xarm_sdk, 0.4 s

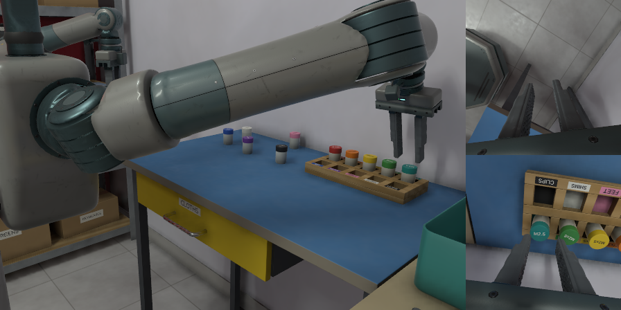R 748 -415 870, 31 0 -95, -1 100 -1, 40. L 422 431 907, 0 0 -100, 77 64 0, 30. Base. Camera -170 -836 1155, 63 72 -30, 75 -66 1
right.set_servo_cartesian([748.2, -415.3, 870.1, -179.6, 18.1, -179.5])
right.set_gripper_position(268)
left.set_servo_cartesian([421.9, 431.1, 907.2, -180.0, 0.1, 129.8])
left.set_gripper_position(199)
base.move(0.0, 0.0, 0.0)

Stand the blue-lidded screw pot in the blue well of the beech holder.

right.set_servo_cartesian([736.9, -321.8, 884.0, -179.5, 17.9, -179.4])
left.set_servo_cartesian([421.9, 431.4, 906.9, -179.9, 0.2, 129.8])
